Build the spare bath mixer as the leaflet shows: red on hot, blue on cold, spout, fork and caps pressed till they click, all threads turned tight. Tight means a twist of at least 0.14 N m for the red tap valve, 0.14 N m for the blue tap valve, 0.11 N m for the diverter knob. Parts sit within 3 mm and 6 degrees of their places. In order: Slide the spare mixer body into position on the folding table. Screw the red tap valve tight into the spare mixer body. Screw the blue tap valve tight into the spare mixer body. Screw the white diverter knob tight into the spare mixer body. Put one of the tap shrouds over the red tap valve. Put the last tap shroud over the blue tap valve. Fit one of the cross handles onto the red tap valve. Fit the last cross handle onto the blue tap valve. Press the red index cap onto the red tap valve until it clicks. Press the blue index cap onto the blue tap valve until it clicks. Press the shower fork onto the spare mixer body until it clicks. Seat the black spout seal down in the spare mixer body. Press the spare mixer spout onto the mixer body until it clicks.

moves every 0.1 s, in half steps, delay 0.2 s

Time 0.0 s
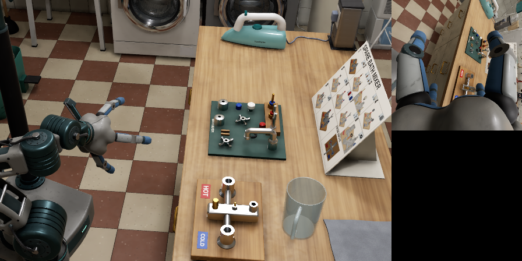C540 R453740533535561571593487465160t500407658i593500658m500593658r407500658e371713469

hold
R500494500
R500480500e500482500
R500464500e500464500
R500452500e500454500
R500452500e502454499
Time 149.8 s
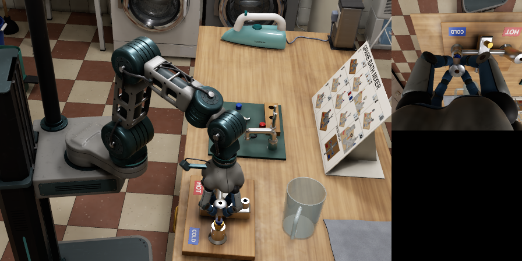C540 R524770498500600500576500565031t500475657i525500658m500526658r475500657e469685540

R500510500m502483492
R500512500m502483492
R500512500m502483492
R500510500m502483492
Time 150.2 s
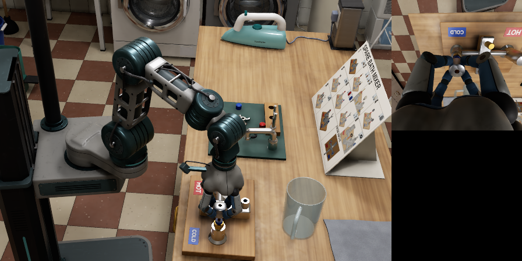C540 R524772498500600500576500565031t500475657i525500658m500526658r475500657e470685540

R500510500m502483492
R500510500m502483492
R500512500m502483492
R500512500m502483492
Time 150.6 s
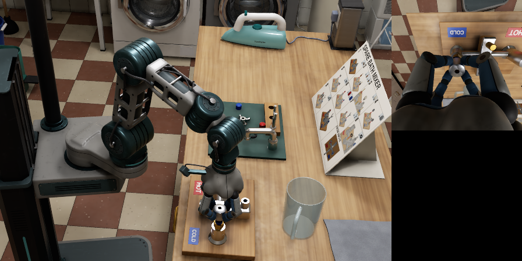C540 R524775498500600500576500565031t500475657i525500658m500526658r475500657e471686539

R500512500m502483492
R500510500m502483492
R500510500m502483492
R499512502m502483492
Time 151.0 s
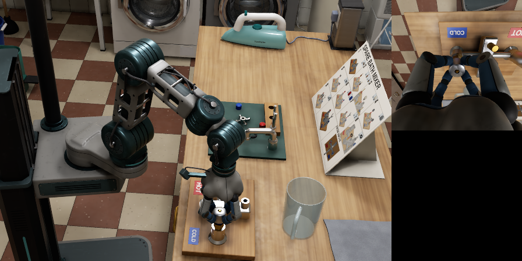C540 R524777498500600500576500565031t500475657i525500658m500526658r475500657e471686539

R499512502m502483492
R500510500m502483492
R500510500m502483492
R500512500m502483492
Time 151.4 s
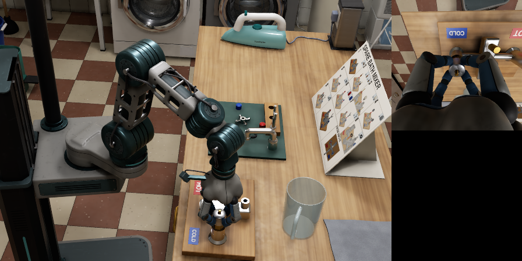C540 R524780498500600500576500565031t500475657i525500658m500526658r475500657e472686538

R500512500m502483492
R500510500m502483492
R500510500m502483492
R500512500m502483492
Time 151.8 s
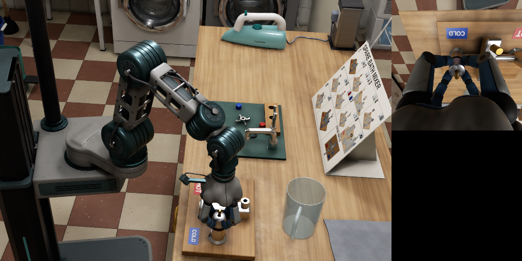C540 R524782498500600500576500565031t500475657i525500658m500526658r475500657e473686538

R500512500m502483492
R500510500m502483492
Rm502483492
Ri482500491m502483492r515500493
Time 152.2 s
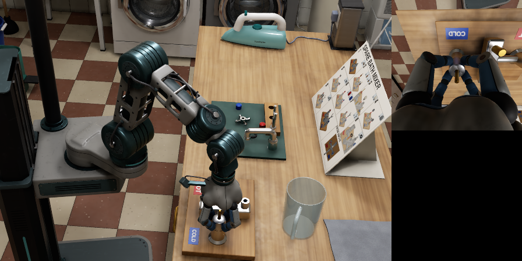C540 R524785498500600500576500565031t500475657i525500658m500525657r475500657e474686537

Rt500512495i480500490m502480491r517500492
Rt500513494i478500488m502478489r520500490
Rt500509496i485500493m501485493r513500494
Rt500502499i496500499m500497499r503500499
R500500500t500498500i502500500m500502500r498500500
R500498500t500496500i504500500m500504500r496500500
Rt500494500i507500500m500506500r494500500
R500496500t500494500i506500500m500506500r494500500
R500488500t500496500i504500500m500503500r497500500
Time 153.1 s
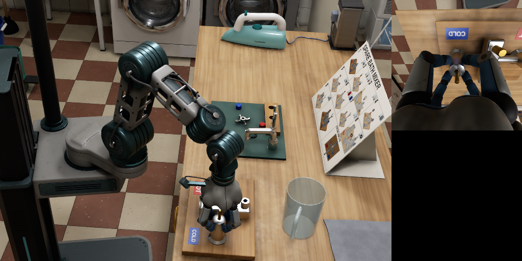C540 R524784498500600500576500565039t500471657i529500658m500529658r471500657e474686537

R499462502t500499500i501500500
R502436509497500495500t500504500i495500500m500495500r504500500
R507420531490498484500
R512422556485496475500t500504500i495500500m500495500
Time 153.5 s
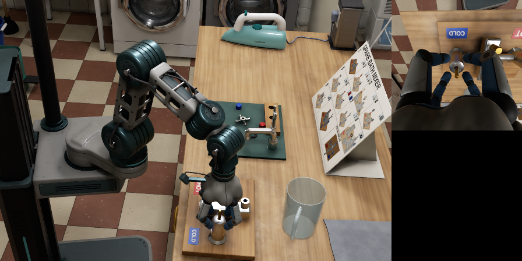C540 R525777498501600499576500565044t500468657i532500658m500532658r468500657e470685540

R521444577481496467500t500504500i496500500m500496500r504500500
R528470588480494463500t500501500i498500499m500498499r501500500
R540490598483492459500t500505499i491500497m500491497r508500498
R547498606489490461500t500501500i498500499m500498499r501500500
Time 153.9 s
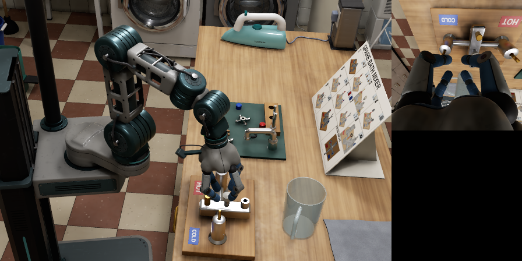C540 R529765513524596486573491568034t500473657i526500658m500526657r473500657e453685557

R554502612495488469500t500506498i491500497m500491497r508500497
R557502615502486480500t500499501i503500502m500503502r499500502
R557500617507486490500
R552500620510484495500i505500502r497500502
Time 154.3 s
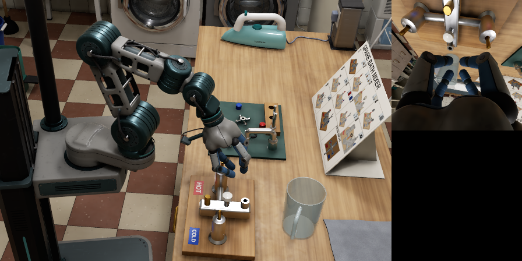C540 R540764536547587485564478574024t500477656i520500655m500520655r478500656e443689565

R545500622509484497500
R537500626509484497500
R528500628509484498500m500501500
R520500629509484498500
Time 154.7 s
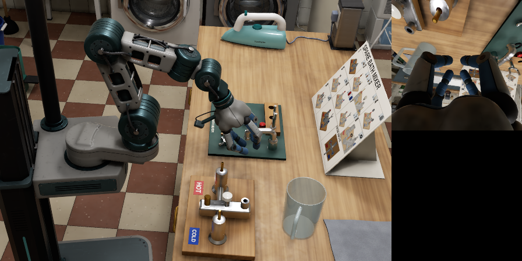C540 R550764563550586496554472579031t500475658i525500657m500525658r475500658e448687568

R509500630509484498500
R503498630510484501500
R500500632507486511500
R499504627504486522500
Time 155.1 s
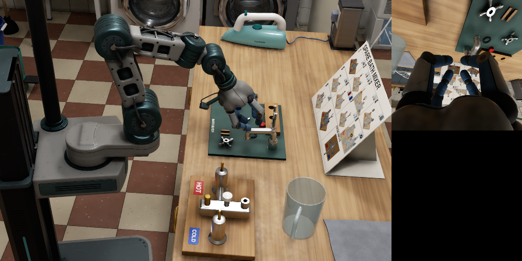C540 R552764591550586507545467583032t500475658i525500658m500525658r475500658e452686572

R502514620498488533500
R506528606494490540500
R511546595491492543500
R514562584487494542500
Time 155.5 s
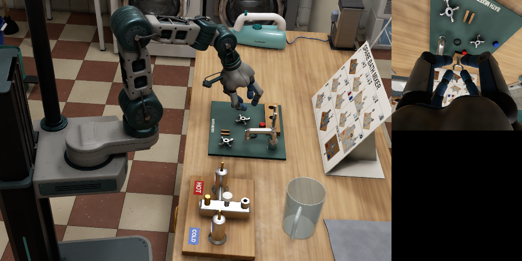C540 R551767616529595509545478587032t500475658i525500658m500525658r475500658e469684583

R514576565487496536500
R511580547490496526500
R507570525495498515500
R503552511
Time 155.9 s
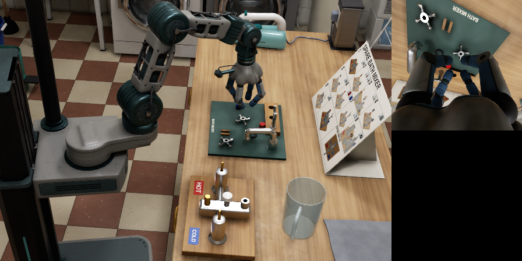C540 R552783631503600500545498589032t500475658i525500658m500526658r475500658e491691599

R501526502
hold
R500500500
R498500499500500500500
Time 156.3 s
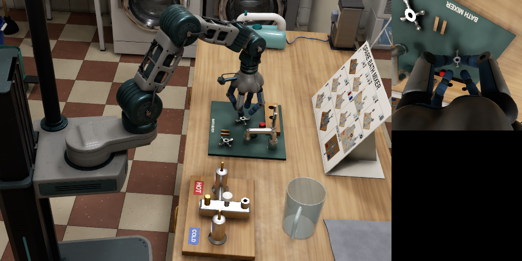C540 R553790632500600500545500589032t500475658i525500658m500526658r475500658e495694601

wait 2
R498516499500498500500
R498532499500496500500
R499540502500496500500
R500538500
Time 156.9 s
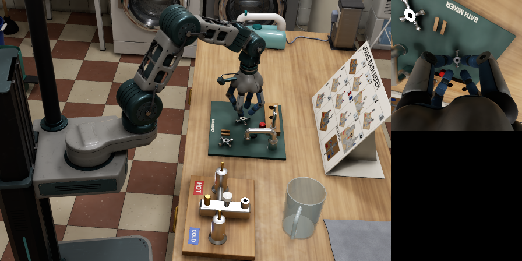C540 R552792632500600500544500590032t500475658i525500658m500525658r475500658e496694602

R498532499
R498524499
R500514500
hold
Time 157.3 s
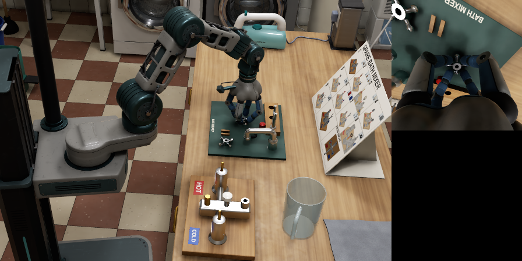C540 R552799632500600500543500590032t500475658i525500658m500526658r475500658e499696603

hold
Rt500506500i495500500m500494500r505500500
hold
Rt500506500i495500500r505500500
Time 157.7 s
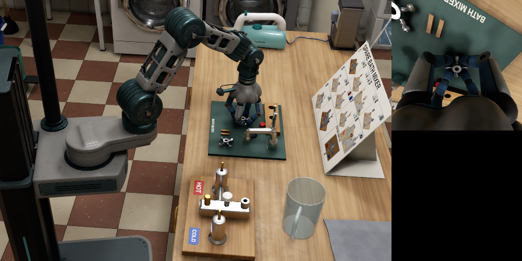C540 R552801632500600500543500590030t500476658i524500658m500525658r476500658e499696604

Rt500506500i495500500m500494500r506500500
Rt500506500i495500500m500494500r505500500
Rt500501500i495500500m500499500r503500500
Rt500503498i496500498m500495497r504500498
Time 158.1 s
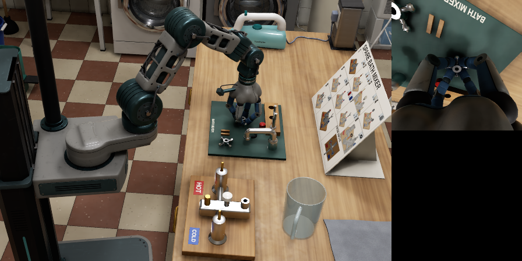C540 R552801632500600500543500590018t500482659i519500658m500519659r481500658e499696603

Rt500507496i491500495m500489494r510500495
Rt500511494i486500492m500483491r516500491
Rt500511494i485500492m500483491r516500491
hold
Rt500510495r515500492
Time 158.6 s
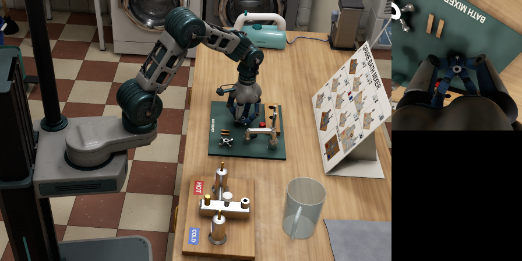C540 R552801632500600500543500590016t500483657i517500657m500518658r482500657e499696604

hold
hold
R499470498501500498500
R498438491501500496500
R492410477506502487500
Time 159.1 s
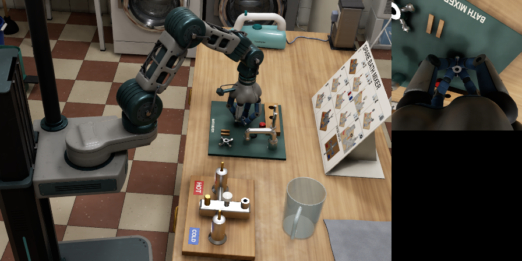C540 R552800632500600500543500590015t500484657i517500657m500518658r483500657e498695603

R485400458511504478500
R479402437514506469500
R473412423513508462500
R469428409512510460500
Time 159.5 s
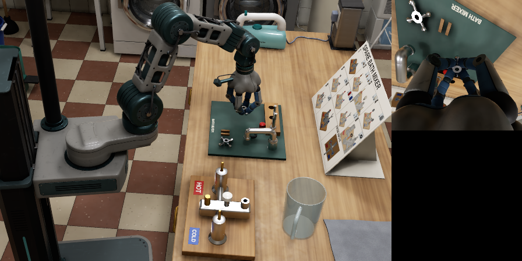C540 R551781626512599506544489589015t500484657i517500657m500518658r483500657e480686590

R466442398510514461500
R463458387505518468500
R462472382503520478500
R463486380498520491500e414530474
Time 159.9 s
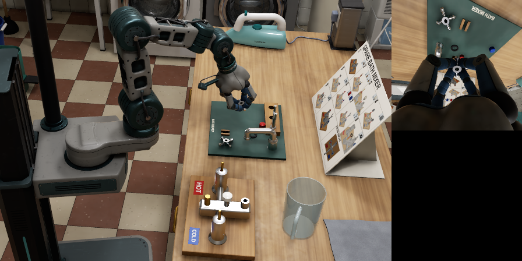C540 R545767606541591512545469583015t500484657i517500657m500518658r483500657e451687572

R465494379495522503500e443522489
R465498379493522517500e478508496
R466500377494520527500
R470498384495518536500
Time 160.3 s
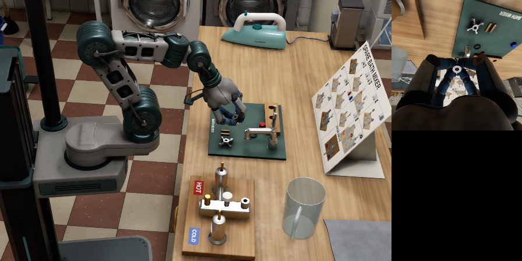C540 R538764580547588504556467576015t500484657i517500657m500518658r483500657e437692568

R475498396497516543500
R480502408501512546500
R483508418506508543500
R485516437507506533500
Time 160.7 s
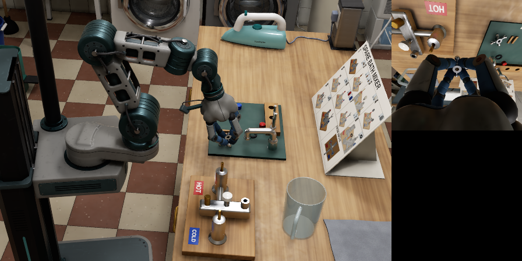C540 R532764559526596497569483570015t500484657i517500657m500518658r483500657e444688567

R491520460504504522500
R495514482501502511500
hold
hold
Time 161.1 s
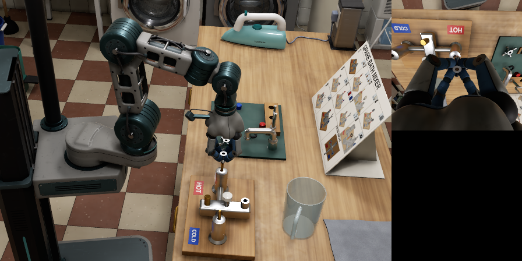C540 R528768545501600500575499566015t500484657i517500657m500518658r483500657e460684561

hold
hold
hold
hold
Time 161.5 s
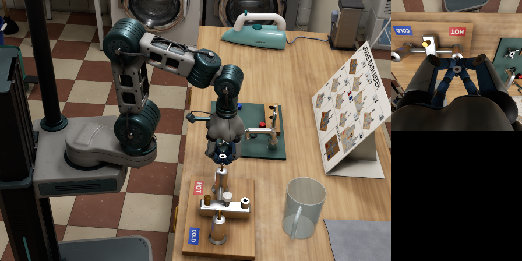C540 R528768545500600500575500566015t500484657i517500657m500518658r483500657e460684561

R500502500
R502506501t500509496i485501492r515501492
R502510501
R502510501
R500510500
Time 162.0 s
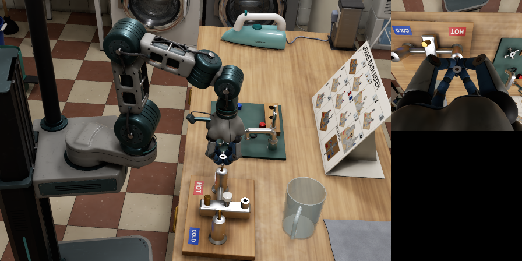C540 R528769545500600500575500566015t500484657i517500657m500518658r483500657e461684561

R498512499
R498512499
R500512500
R500510500
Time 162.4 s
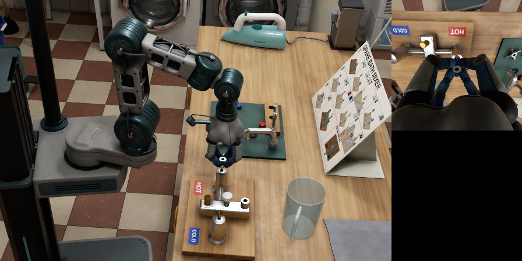C540 R528772545500600500575500566015t500483657i517500657m500518658r483500657e461684561

R500510500
R500510500
R500512500
R500512500
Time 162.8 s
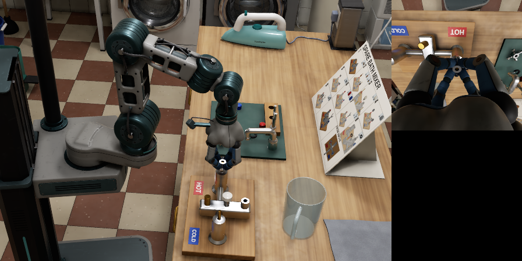C540 R528774545500600500575500566015t500483657i517500657m500518658r483500657e462684561

R500510500
R500510500
R500512500
R500512500
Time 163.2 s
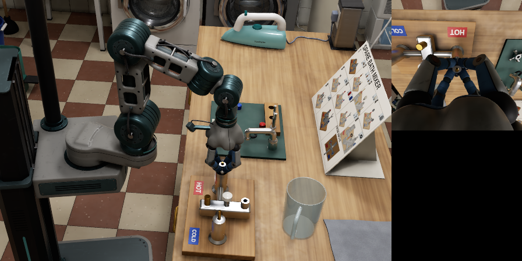C540 R528777545500600500575500566015t500483657i517500657m500518658r483500657e463684561

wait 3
Rt500508496i487501493m499486493r513501493
Rt500503499i495500498m500494498r506500498
R500500500t500499500i501500500m500501500r499500500
Rt500497500i503500500m500503500r497500500
R500498500t500495500i504500500m500505500r495500500
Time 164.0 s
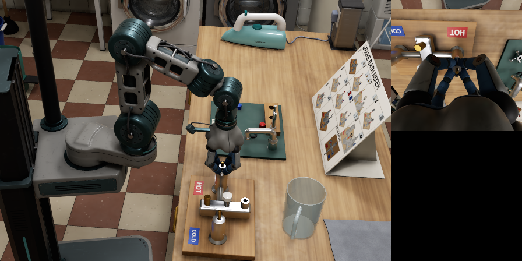C540 R528778545500600500575500566017t500483658i518500657m500519658r482500658e464684561

R500496500t500493500i506500500m500506500r494500500
R500482500t500495500m500504500
R499466502t500496500i505500500m500503500r496500500
R500456513499498496500
